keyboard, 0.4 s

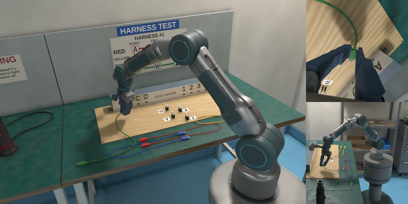R -196 617 1077, -18 96 21, -59 -27 76, 17. Base. Camera 679, -3 47 88, 100 7 0

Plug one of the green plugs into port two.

> d105 f1 w40 e13 x4
